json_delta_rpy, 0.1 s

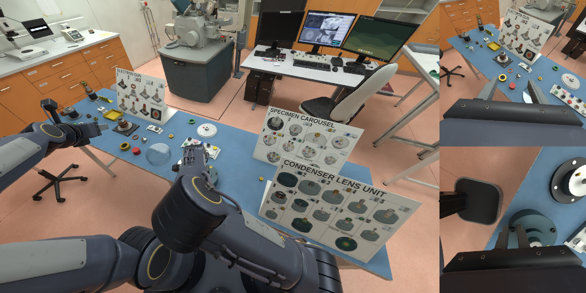R 363 134 66, 0 0 -100, 95 30 0, 17. L 413 525 331, 77 28 -58, 35 -94 0, 66. Base. Camera 47 11 730, 63 7 -77, 11 -99 0

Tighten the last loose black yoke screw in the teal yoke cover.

{"right": {"position": {"x": -0.8, "y": -0.9, "z": 0.1}, "rotation": {"roll": -0.1, "pitch": -0.5, "yaw": 10.9}}}
